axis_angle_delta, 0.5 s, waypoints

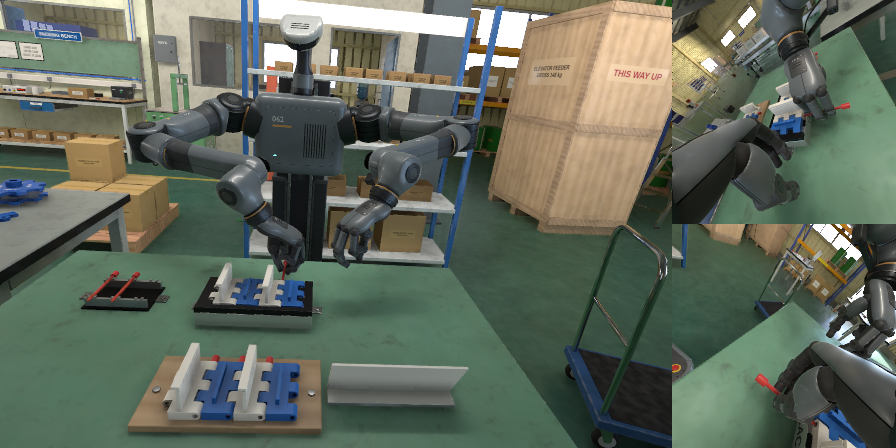R 520 -1 43, -1 0 -100, -7 100 0, 1, tips 17 38 123, 24 56 124, 6 55 125, -13 42 57. L 565 149 100, 0 0 -100, -58 81 1, 29, tips 17 -24 123, 26 -70 125, 6 -69 125, -13 -40 66. Base. Camera 1299 60 458, -93 6 -36, 4 100 8

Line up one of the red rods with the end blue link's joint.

right position: 1.4 0.0 0.0; rotation: 0.05 -0.91 0.41 0.1; gripper: 0.0; thumb: 0.1 0.9 -0.3; index: 0.0 -0.5 -0.1; middle: 0.0 -0.6 -0.3; ring: 0.0 -0.1 0.1
left gripper: 2.9; thumb: 0.0 0.0 0.1; index: 0.1 -0.1 0.0; middle: 0.0 0.0 0.0; ring: 0.0 0.0 -0.1
base: 0.0 0.0 0.0
